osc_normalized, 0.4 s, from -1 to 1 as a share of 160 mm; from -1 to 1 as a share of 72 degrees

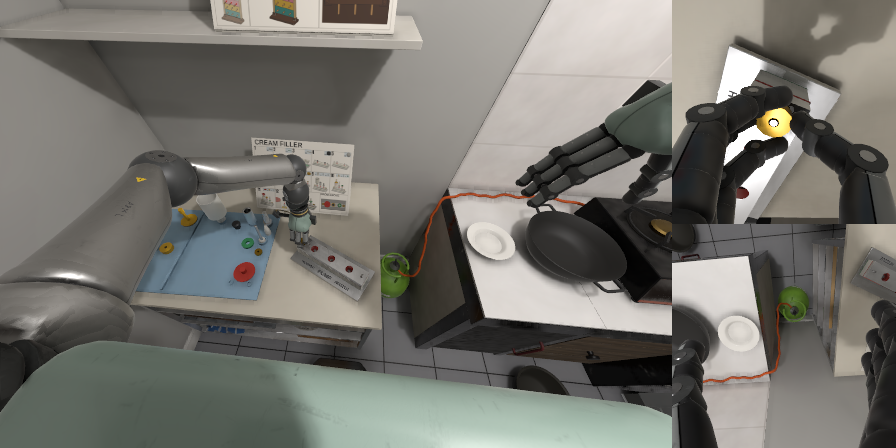R 409 -344 1360, 0 0 -100, 0 100 0, 126, tips 0 -75 145, 23 74 147, 0 74 147, -23 74 147. L 573 172 903, -5 0 -100, 99 -16 -5, 23, tips 0 13 144, 23 -3 142, 0 -28 148, -23 -2 143. Base. Camera 129 6 1604, 60 6 -80, 10 -99 0

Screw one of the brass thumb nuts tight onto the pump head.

[0.001, 0.002, 0.000, 0.000, 0.000, 0.000, -1.00, 0.000, 0.000, 0.000, 0.000, 0.000, 0.000, 0.000, 0.000, 0.000, 0.000, 0.000, 0.000, 0.001, 0.003, 0.029, 0.000, 0.000, 0.000, 0.60, 0.000, 0.098, 0.040, 0.000, -0.014, 0.003, 0.000, -0.183, 0.060, 0.000, -0.010, -0.001, 0.000, 0.000, 0.000]
